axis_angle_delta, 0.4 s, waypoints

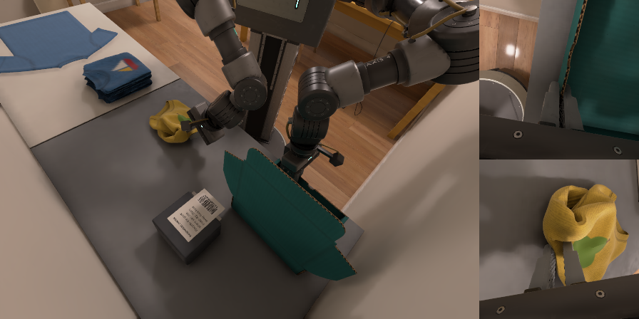R 482 -99 32, -8 -58 -81, -35 -74 57, 13. L 513 250 42, 8 16 -98, 91 -43 0, 3. Base. Camera 916 169 625, -56 -13 -82, -36 93 10

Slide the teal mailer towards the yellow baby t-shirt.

right position: 0.0 0.1 0.3; rotation: 0.87 -0.34 0.35 1.4; gripper: 2.0
left position: 0.0 0.0 0.0; gripper: 0.4
base: 0.0 0.0 0.0
